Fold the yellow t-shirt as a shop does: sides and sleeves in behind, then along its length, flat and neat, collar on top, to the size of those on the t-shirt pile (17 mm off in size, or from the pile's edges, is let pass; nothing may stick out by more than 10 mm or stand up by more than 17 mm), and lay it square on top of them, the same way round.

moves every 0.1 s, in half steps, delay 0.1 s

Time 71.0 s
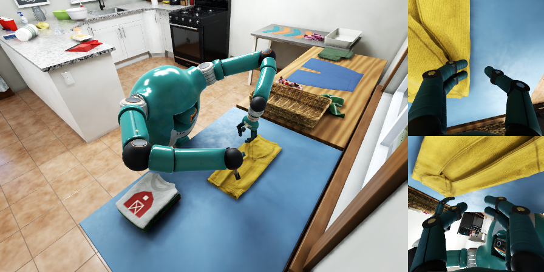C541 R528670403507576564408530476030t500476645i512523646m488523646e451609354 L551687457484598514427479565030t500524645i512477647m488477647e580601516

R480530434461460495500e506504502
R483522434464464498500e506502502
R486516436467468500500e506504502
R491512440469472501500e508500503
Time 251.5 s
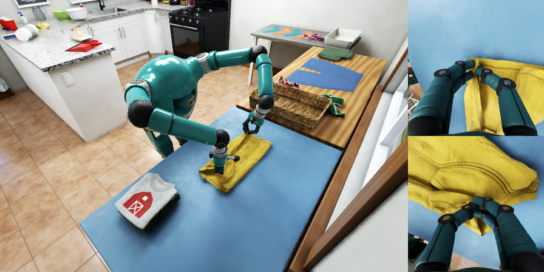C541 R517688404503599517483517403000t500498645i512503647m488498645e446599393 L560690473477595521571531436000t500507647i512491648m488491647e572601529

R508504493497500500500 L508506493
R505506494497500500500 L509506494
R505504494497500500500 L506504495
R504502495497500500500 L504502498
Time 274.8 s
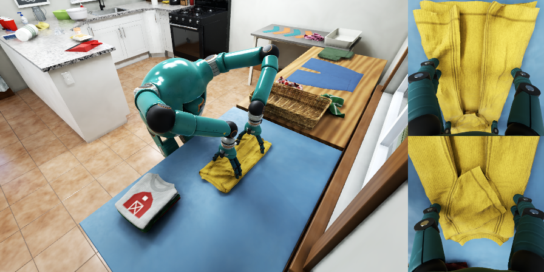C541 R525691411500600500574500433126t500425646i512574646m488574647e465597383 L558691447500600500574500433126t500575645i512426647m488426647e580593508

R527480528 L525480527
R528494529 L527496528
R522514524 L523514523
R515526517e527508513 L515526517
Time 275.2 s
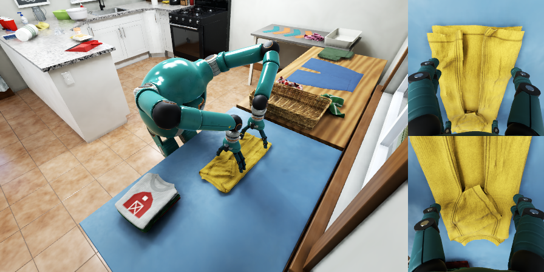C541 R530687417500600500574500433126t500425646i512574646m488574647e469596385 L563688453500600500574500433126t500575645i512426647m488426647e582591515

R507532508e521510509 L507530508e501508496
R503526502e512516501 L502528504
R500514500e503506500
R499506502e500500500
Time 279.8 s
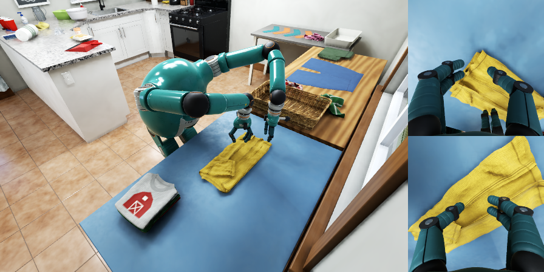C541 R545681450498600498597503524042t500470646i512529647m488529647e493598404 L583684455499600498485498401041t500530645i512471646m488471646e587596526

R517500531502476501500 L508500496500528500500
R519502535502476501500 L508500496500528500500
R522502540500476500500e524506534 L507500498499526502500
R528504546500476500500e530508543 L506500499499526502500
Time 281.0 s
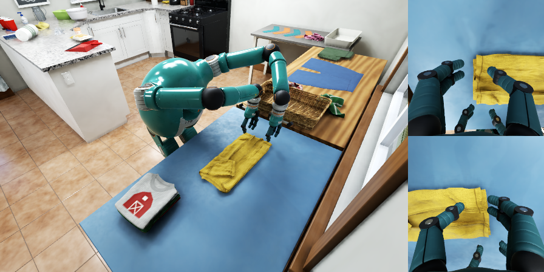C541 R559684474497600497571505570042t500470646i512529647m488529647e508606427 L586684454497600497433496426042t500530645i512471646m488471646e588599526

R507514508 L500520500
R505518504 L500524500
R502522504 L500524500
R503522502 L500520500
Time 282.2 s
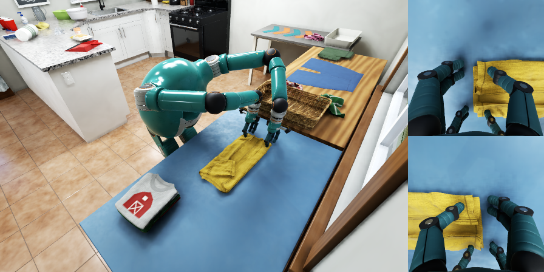C541 R561694477497600497567504574042t500470646i512528647m488528647e510614431 L586694453497600497433496426042t500530645i512471646m488471646e588604524

Rm500501500
Ri500501500
Rt500500499 L500502500498500503500
L502504501495500504500
Lt500501501
Rt500501500m500501500 Lm500500501
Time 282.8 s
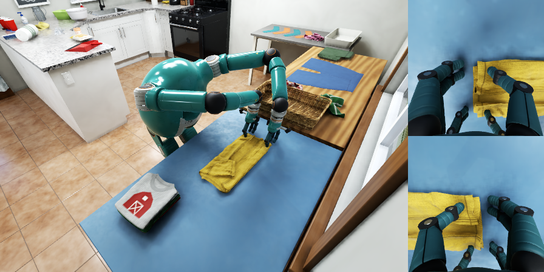C541 R561694477497600497567504574042t500470645i512529646m488529647e510614430 L587694454496600495433493426041t500530645i512471646m488471646e589604525

Li500500501
hold
Rt500503500i500497500m500497500 Lt500495500i500503501m500503501
R498504499t500504500i500496500m500496500 L497504498t500494499i500505500m500505500
R495504496t500504500m500495500 L496504495t500494500i500505500
R495504494t500504500i500495500m500495500 L495504494t500494500i500506500m500505500
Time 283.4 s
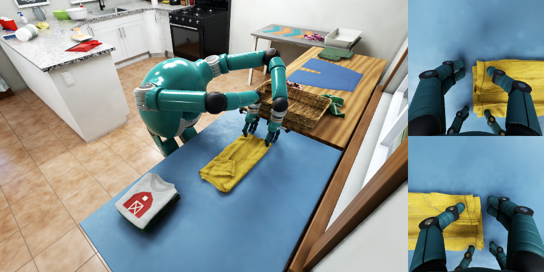C541 R561694477497600497567504574039t500472645i512528646m488527646e510614430 L587694454496600495433493426037t500527646i512473647m488473647e589604525

R495504494t500504500m500495500 L495504494t500495500i500505500m500505500
R495502494t500504500i500496500m500496500 L494502495t500494500i500505500m500505500
R495502494t500504500i500496500m500496500 L494502495t500494500i500505500m500505500
R496502495i500496500m500496500 L495502494t500494500i500505500m500505500
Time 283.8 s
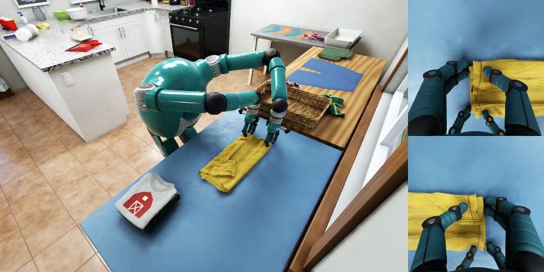C541 R560694476497600497567504574028t500477645i512523646m488522646e509613429 L585694452496600495433493426026t500521646i512478647m488478647e589604524

R496502495t500503501i500496500m500496500 L496502495t500494500i500505500m500505500
R495502494t500503501i500496500m500496500e500492497 L496502495t500495500i500505500m500505500
R495502494t500503501i500496500m500496500 L496502495t500495500i500505500m500505500
R495502494t500503501i500496500m500495500 L496502495t500494500i500505500m500505500
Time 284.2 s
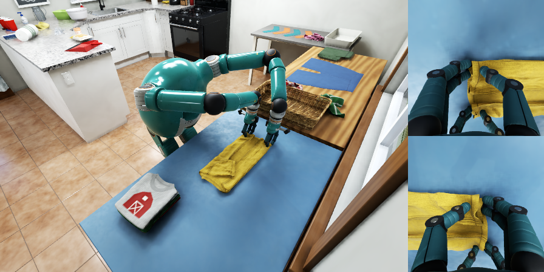C541 R559694475497600497567505574019t500482645i512519646m488517646e509612428 L584694451496600494433493426014t500515646i512484647m488484647e588604523

R496502495t500503500i500496500 L496502495t500495500i500506500m500505500
R496502495t500503500i500496500m500495500 L495502496t500494500i500506500m500505500
R495504494t500504500i500496500m500495500 L495502496t500494500i500506500m500505500
Rt500503501i500496500m500495500 L498502496t500494500i500506500m500506500
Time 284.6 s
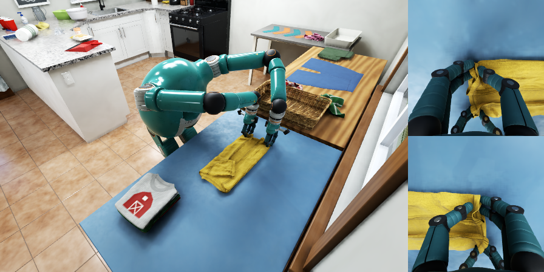C541 R559693474497600497567504574010t500487645i512514646m488513647e508612427 L583694450496600494433493426003t500509646i512489647m488489647e588604523

R498502496t500503501i500496500m500495500 L500502497t500494499i500507499m500506499
Rt500503501i500495500m500494500 Lt500499499i500508499m500507499
R498504499t500504500i500495500m500493499 L498504499i500504498m500508499
Rt500505500i500495500m500493499 Li500504498
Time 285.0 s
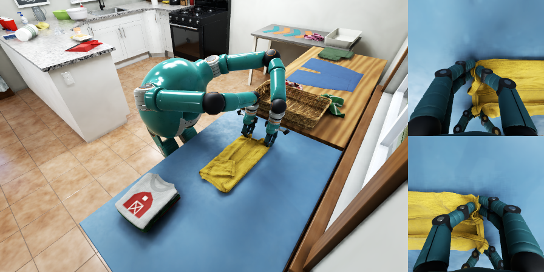C541 R558693473497600497567504574003t500490645i512511647m488510648e508611426 L583694450496600494433493426000t500507647i512491649m488491648e588604522

Rt500500499i500494500m500492499 Lt500496499i500505498m500503499
Rt500500499i500493499m500496498 Lt500487494i500512495m500509495
Rt500500499i500493499 Lt500478488i500519491m500516491
Ri500497499m500495498 Lt500472484i500524488m500522488
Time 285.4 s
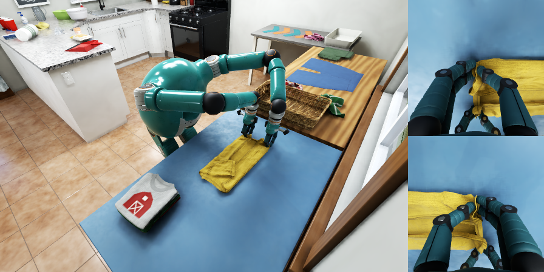C541 R558693473497600497567504574001t500489646i512507648m488507648e508611426 L583694450496600495433493426000t500508647i512492648m488493648e588604522

Rt500511495i500491495m500488495 Lt500474484
Rt500520490i500484491m500481491 Lt500475485m500521489
Rt500526486i500480489m500477488
hold
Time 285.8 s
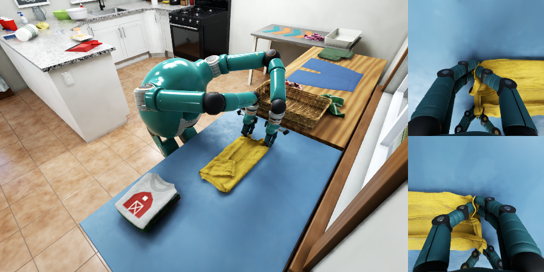C541 R558693473497600497567505574000t500490645i512505646m488506647e508611426 L583694450496600495433493426000t500506645i512496647m488494647e588604522

Rt500523487
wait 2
R498496499 L501496498
R497488498 L498486496503500500500
R496480495 L496476495i500520489
R495474494 L495472494502500497500
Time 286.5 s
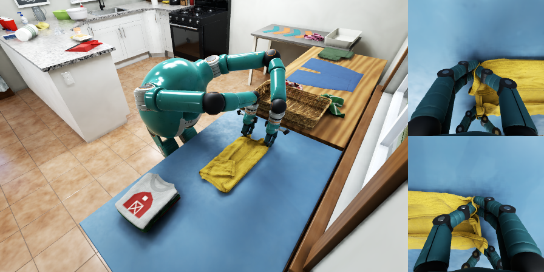C541 R558692473497600497567505574000t500492645i512504646m488505647e508611425 L583693449496600495433494426000t500506645i512496647m488494647e588604521

R493470492 L493472492e492480494
R493468492 L492470491501500498500e491478488
R492468491501500498500 L490468490503500500500
R489468489 L489466489504500498500
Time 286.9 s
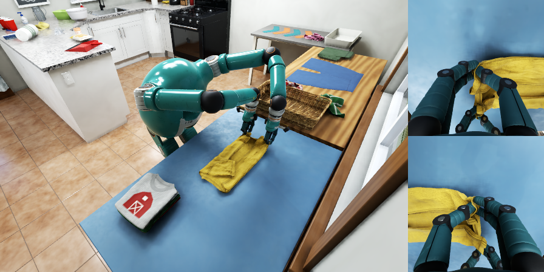C541 R556686471497600497567504574000t500492645i512504646m488504647e506607423 L581687448497600497433496426000t500506645i512496647m488494647e587600520

R488466486504500498500 L488468486
R487466485 L487466485501500498500
R485468483501500498500e481470478 L485466483502500497500
R483468482501500498500 L486466482
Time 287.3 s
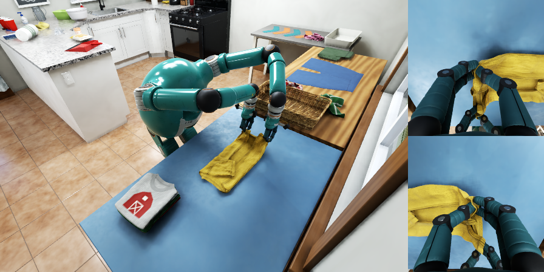C541 R554679468499600499567502574000t500492645i512504646m488504647e503602418 L579680445498600499433498426000t500506645i512496647m488494647e585596518

R483468482504500498500 L485468481502500497500
R482470481504500498500 L482470481504500498500
R480470480504500498500 L481470478504500498500
R480470480502500497500 L481472478502500497500
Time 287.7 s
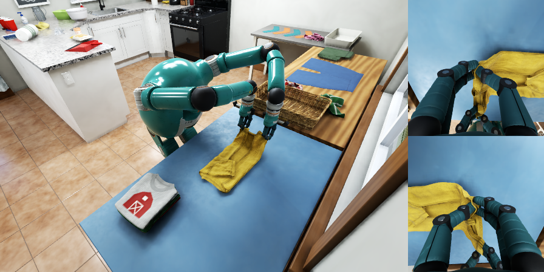C541 R550672464500600501567499574000t500492644i512504646m488504647e498597412 L575673441501600501433501426000t500506645i512496647m488494647e582593513

R480472480502500497500 L481472478502500497500
R480476480504500498500 L481474478502500497500
R481478478504500498500 L480478477502500497500
R480482477 L480482477502500497500
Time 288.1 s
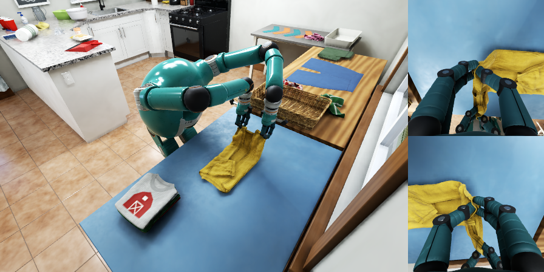C541 R546666460503600503567496574000t500492644i512504646m488504647e492594406 L571667437503600503433504426000t500506645i512496647m488494647e579591508

R480484480501500498500 L480484480504500498500
R482486481504500498500 L482486481504500498500
R482488481e475488481 L485488481502500497500
R483492482501500498500 L483492482502500497500
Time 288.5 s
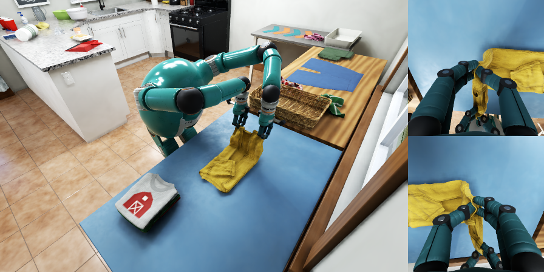C541 R542662455505600506567493574000t500492644i512504646m488504647e485592399 L567663432505600506433507426000t500506645i512496647m488494647e575589501

R489494489501500498500 L487494487
L495498494
hold
hold
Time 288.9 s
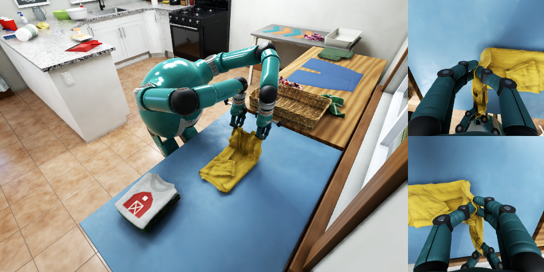C541 R540661453506600506567492574000t500492644i512504646m488504647e483591397 L565662429506600507433509426000t500506645i512496647m488494647e573589499

R500500500
hold
B500497500
B500492500
B500486500
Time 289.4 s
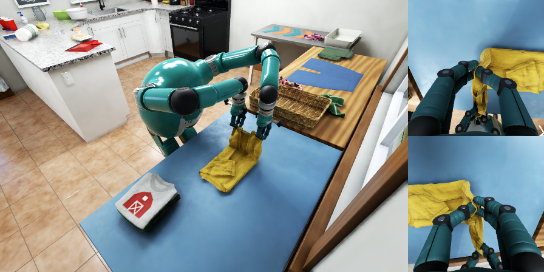C541 R540661453505600506567492574000t500492644i512504646m488504647e483591397 L565662429506600506433509426000t500506645i512496647m488494647e573589499

B500479500
B500474500
B500470500
B500467500
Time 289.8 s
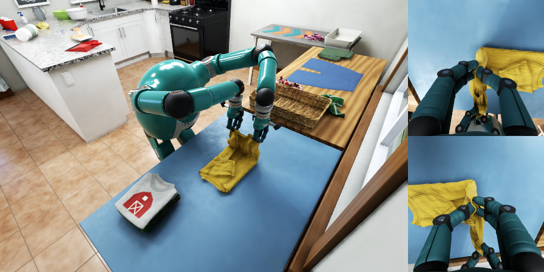C541 R534661447505600506567492574000t500492644i512504646m488504647e478591391 L559662423506600506433509426000t500506645i512496647m488494647e568589493

B500465500
B500465500
B500467500
B500470500
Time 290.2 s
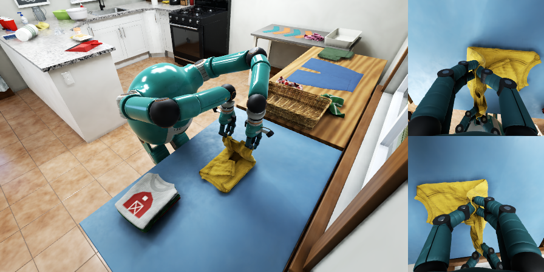C541 R523661434505600506567492574000t500492644i512504646m488504647e465591378 L548662411506600507433509426000t500506645i512496647m488494647e555589479

B500473500
B500478500
B500484500
B500491500
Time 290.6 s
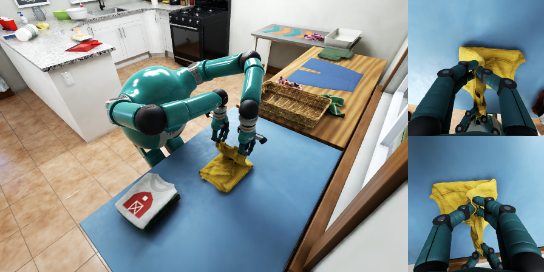C541 R515661426505600507567491574000t500492644i512504646m488505647e459591370 L540662403506600507433509426000t500506645i512496647m488494647e549589472

hold
hold
hold
hold
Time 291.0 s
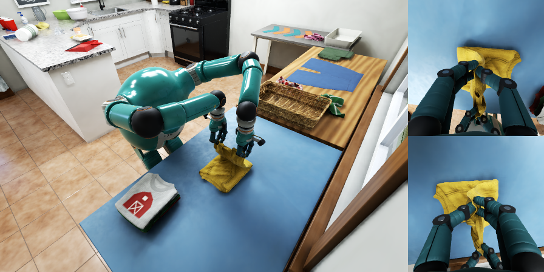C541 R515661425505600506567492574000t500492644i512504646m488505647e458591370 L540662402506600506433509426000t500506645i512496647m488494647e548589471

hold
hold
hold
R495504496501500498500 L496504495501500498500
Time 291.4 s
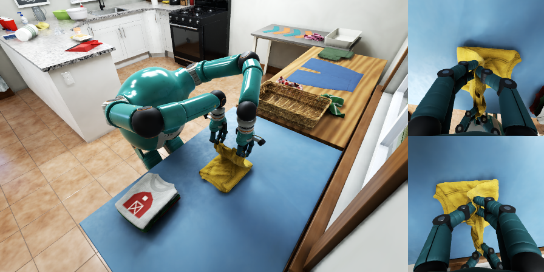C541 R515661425505600506567492574000t500492644i512504646m488505647e458591370 L540662402506600506433509426000t500506645i512496647m488494647e548589472

R490510490502500497500 L490510490502500497500
R487514485505500496500 L485514486505500496500
R484514485505500496500 L487514485505500496500
R484516485506500495500 L485514483504500495500
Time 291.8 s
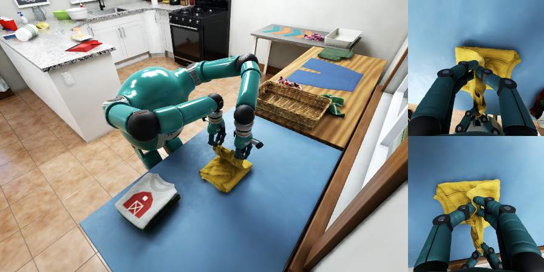C541 R513663423507599509567488573000t500492644i512504646m488505647e456592367 L537664400508599509433512427000t500506645i512496647m488494647e547589468

R485516483505500494500 L483516482505500494500
R485518483506500495500 L485518481506500495500
R483520482506500495500 L485520481506500495500
R483522482506500495500 L483520482505500494500
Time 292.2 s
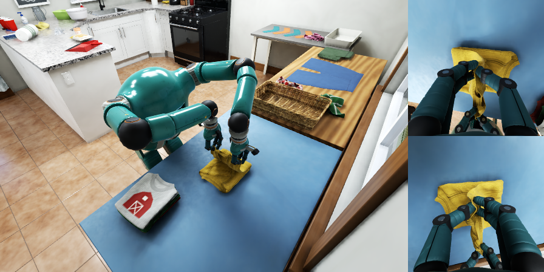C541 R510667420512598513566482573000t500492644i512504646m488505647e450595361 L534667396511598513434517427000t500506645i512496647m488494647e542592462

R483522482506500495500 L483522482505500494500
R482522484508500493500 L483522482508500493500
R482524484508500493500 L485524481509500492500
R483524482508500493500 L485524481509500492500
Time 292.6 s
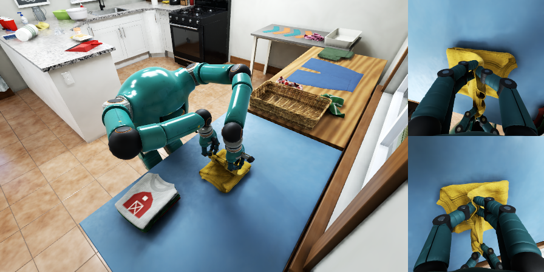C541 R506672416516597518565476572000t500492644i512504646m488505647e443599356 L531672392516597518435524428000t500506645i512496647m488494647e537595454

R485524483509500492500e465514480 L485526483508500493500
R485524486509500492500 L485524483508500493500
R487524487508500493500 L487524485506500492500
R487524487508500493500 L488524486506500492500
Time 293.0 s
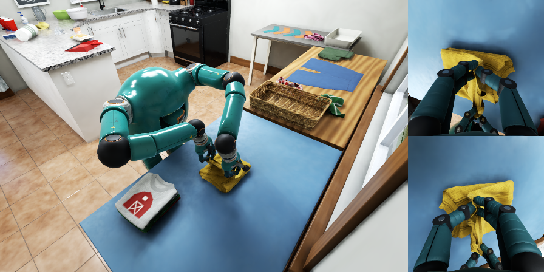C541 R503677413522595524564468570000t500492644i512504646m488505647e436603352 L528677389521595524436532430000t500506645i512497647m488494647e530601447

R489524489508500493500 L488524486508500493500
R489522489505500494500 L490522487508500493500
R489522489505500494500 L491522488506500492500
R492518491506500495500 L493520490505500494500
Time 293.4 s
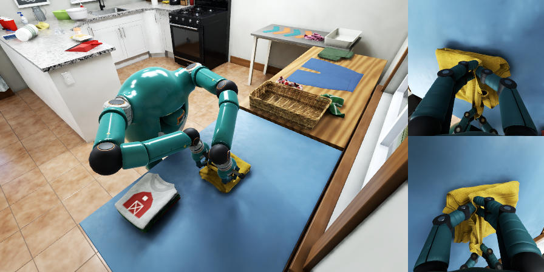C541 R501682410526592528562461568000t500492644i512504646m488505647e429607349 L525682386526592529438539432000t500506645i512497647m488494647e523607441

R493516492505500496500 L492516491504500495500
R495510496
L498504499
L502500501500500500500
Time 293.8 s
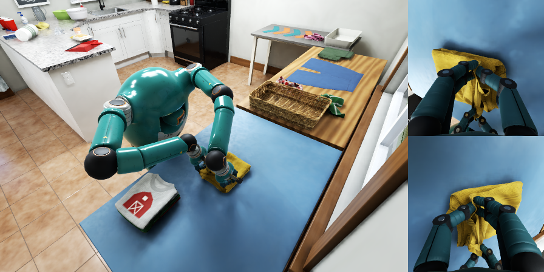C541 R500685409528591531561458567000t500492644i512504646m488505647e426610347 L524685385529591531439542433000t500506645i512497647m488494647e518611438

R500500500
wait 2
R500504500 L500504500
R502508501 L501508498
R500512503 L501512498
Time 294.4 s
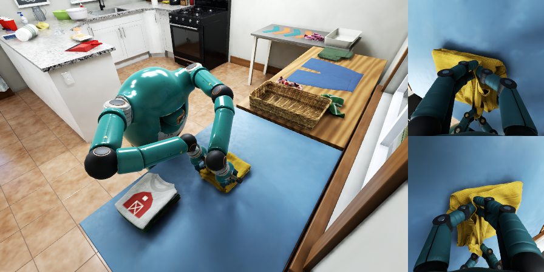C541 R500685409528591531561458567000t500492644i512504646m488505647e426610347 L524685385529591531439542433000t500506645i512497647m488494647e518611438

R499512502 L501512498
R499512502 L502512501
R500510500 L502510501
R500506500
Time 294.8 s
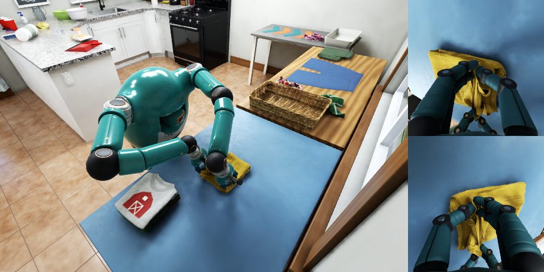C541 R500687409528591531561458567000t500492644i512504646m488505647e426612347 L524688385529591531439542433000t500506645i512497647m488494647e518613438

L501502498
hold
hold
hold
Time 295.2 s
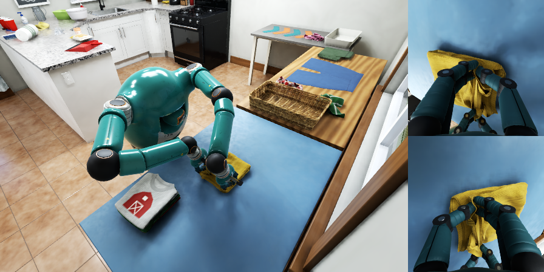C541 R500688409528591531561458567000t500492644i512504646m488505647e427612347 L525689385529591531439542433000t500506645i512497647m488494647e518613438

hold
R502500501t500518489i500486492m500484491 L502500501499500502500t500480488i500515491m500516491
R502500501499500502500t500503497i500501498m500500497 L500500503498500503500t500498496i500499497m500501496
R503498502496500502500t500486500i500517500m500517499 L503498502498500503500t500516500i500482500m500485499
R502498501495500504500t500480502i500520501m500522500 L502498501498500503500t500522501i500477501m500480500
R498498499496500505500t500478502i500523501m500523500 L497498498495500504500t500524502i500476501m500478501
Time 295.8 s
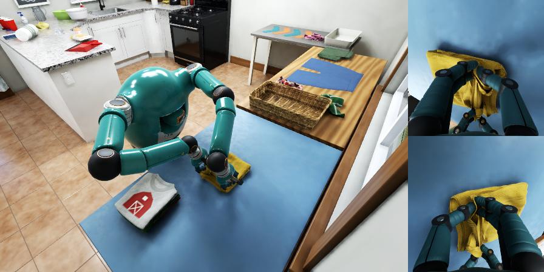C541 R500688409527591530561459568000t500491643i512507645m488507646e428612347 L525688385527591530438540432000t500508644i512493645m488492645e520612439

R495498494498500503500t500488501i500513501m500512501 L495498494t500512501i500488501m500488501
R493498492498500503500t500496500i500505500m500504500 L493498492498500503500t500504500i500496500m500496500
R492498491498500503500t500501500 L492498491498500503500
R493498492495500504500m500499500 L493498492496500505500t500499500
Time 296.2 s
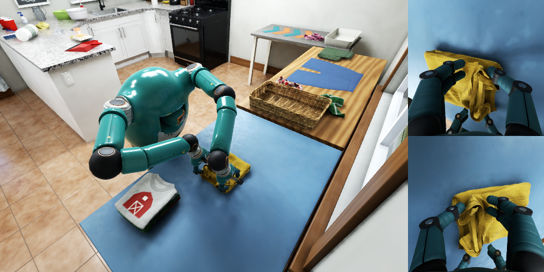C541 R499688408525593528562463569039t500471645i512527647m488527646e428611348 L524688384525593527438537431039t500529646i512473647m488473647e520612439

R493498492495500504500 L493498492
R493498492 L493498492496500502500
R493498492498500503500 L492500491495500504500
R492498491496500505500 L493498492
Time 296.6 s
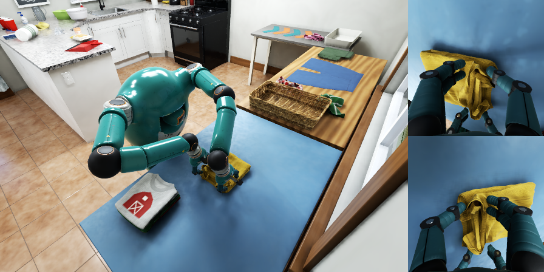C541 R498687407523594525563466570037t500472645i512527647m488527646e428610348 L522688382523594525437534430038t500528646i512473647m488473647e520612439

R492500491 L493500492498500503500
R490500490496500502500 L490500490498500503500
R490500490496500502500 L490500490498500503500
R495500494e500490503 L492500494498500503500
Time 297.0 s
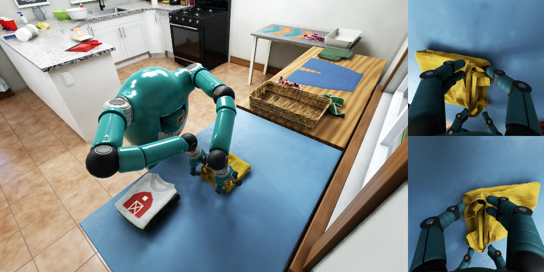C541 R496687405521595523564469571037t500472645i512527647m488527646e427609348 L521688380521595523436531430038t500528646i512473647m488473647e519612439

R498502499499500502500
hold
R500500500
hold
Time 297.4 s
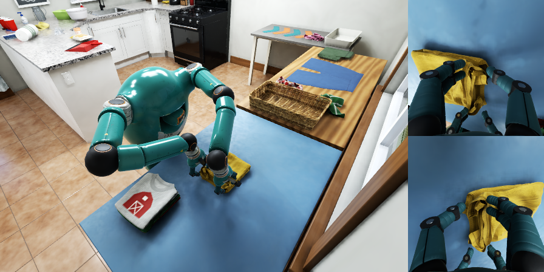C541 R495687404520596521564471571037t500472645i512527647m488527646e427608348 L520688379519596522436529429038t500528646i512473647m488473647e519612439

hold
R500502500499500502500 L500502500497500500500
R501504498496500505500 L500506500495500504500
R501506498494500505500 L498508499494500505500
R500508497494500505500 L496508499495500506500
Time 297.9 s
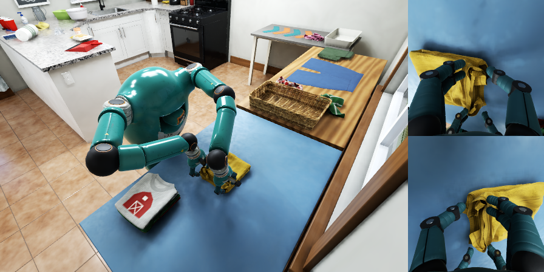C541 R495688404518596520565473571037t500472645i512527647m488527646e428608348 L519688379518596520435527429038t500528646i512473647m488473647e521612439

R499508494494500505500 L494506498494500505500
R498508493492500507500 L494506498492500507500
R496506492492500507500 L494506495492500507500
R494506491492500507500 L492506494492500507500
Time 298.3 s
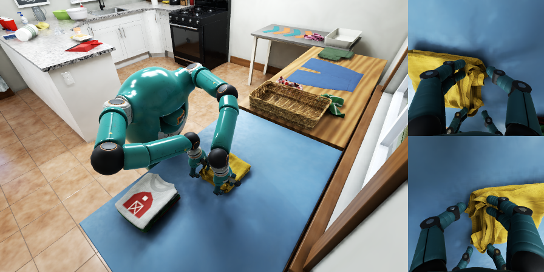C541 R495689402514598515566479573037t500472645i512527647m488527646e431607349 L518690379514598515434521428038t500528646i512473647m488473647e524611441

R493504490492500507500 L489504491492500507500
R493504490492500507500 L492504491492500507500
R492504491494500508500 L492504491492500507500
R493504492494500508500 L493504492494500508500
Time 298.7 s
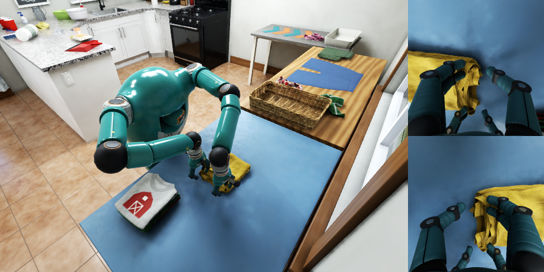C541 R493690400509599510566486574037t500472645i512527647m488527646e433607350 L516691377509599510434514427038t500528646i512473647m488473647e526611442

R495506494494500505500 L495508494495500506500
R495510496495500504500 L496510495495500504500
L497506498
R498500499499500502500 L498500499499500502500
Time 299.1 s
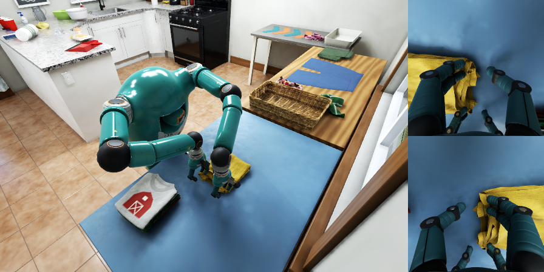C541 R492692399505600506567492574037t500472645i512527647m488527646e435607351 L515692375505600506433508426038t500528646i512473647m488473647e527612443

R498484499499500502500 L500484500499500502500
R502468501499500502500i500499500 L502468501499500502500
R506460505499500502500 L504460505498500503500e508466509
R511462511498500503500 L510462513e517466518
